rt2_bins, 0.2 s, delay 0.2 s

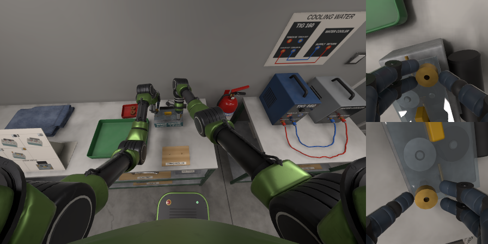R 650 24 960, 9 -1 -100, 99 -13 9, 30, tips 0 -24 145, 12 23 146, -12 23 146. L 697 191 962, -9 3 -100, 95 -31 -9, 23, tips 0 22 143, 12 -17 145, -12 -18 146. Base. Head 0 57. Camera 106 1 1720, 54 0 -84, 0 -100 0

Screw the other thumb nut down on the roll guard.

0 128 128 128 128 128 128 194 128 128 128 128 128 128 128 128 128 128 128 128 128 128 128 212 128 127 128 128 128 128 128 128 128 128 128 128 128 128
